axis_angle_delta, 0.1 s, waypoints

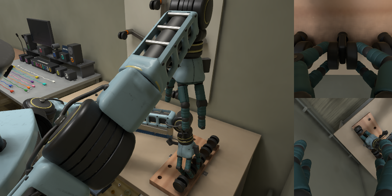R 474 35 459, 0 0 -100, 0 100 0, 112, tips 19 -66 131, 19 66 131, -19 66 131, -19 -66 131. L 593 190 67, 15 -18 -97, 77 64 0, 36, tips 19 25 130, 19 -27 131, -19 -27 131, -19 26 131. Base. Camera 304 -368 715, 18 87 -46, 98 -20 -1

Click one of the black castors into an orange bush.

right position: -0.1 0.0 -0.1; rotation: 0.56 -0.76 0.33 0.1
left position: -0.7 0.7 4.1; gripper: 2.2; thumb: 0.0 -3.1 -1.4; index: 0.0 4.6 -2.7; middle: 0.0 4.6 -2.7; ring: 0.0 -4.4 -2.6
base: 0.0 0.0 0.0
